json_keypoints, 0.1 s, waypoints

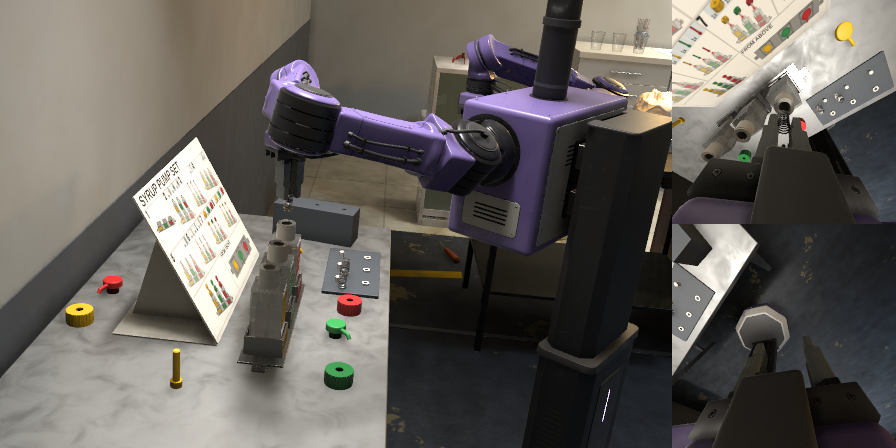R 339 -269 263, 0 0 -100, -2 -100 0, 52. L 431 264 226, 0 0 -100, -19 -98 0, 19. Base. Camera -546 1337 705, 58 -73 -35, -76 -64 8
{"right": {"points": [339.5, -269.3, 382.7, 340.0, -233.3, 262.7, 338.8, -305.4, 262.8]}, "left": {"points": [431.3, 264.0, 345.9, 427.7, 245.0, 225.9, 435.1, 282.8, 225.9]}, "base": [0.0, 0.0, 0.000]}

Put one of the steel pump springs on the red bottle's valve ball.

{"right": {"points": [339.8, -268.3, 382.5, 339.9, -232.8, 262.4, 338.6, -304.8, 262.7]}, "left": {"points": [431.3, 264.7, 315.5, 428.3, 247.6, 195.6, 434.5, 280.2, 195.4]}, "base": [0.0, -0.1, -0.001]}
